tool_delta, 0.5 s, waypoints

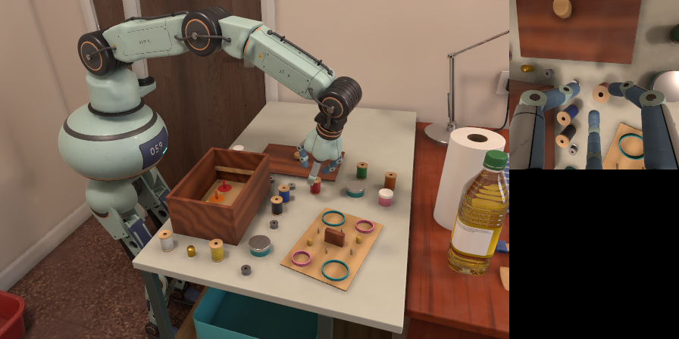R 120 558 895, -17 93 34, 64 37 -68, 46, tips 0 -31 147, 27 15 146, -27 15 146. Base. Camera 1426, -3 52 85, 100 7 0

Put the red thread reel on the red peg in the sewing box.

R500515526498500500491t500505500i496498500m504498500 B500500500
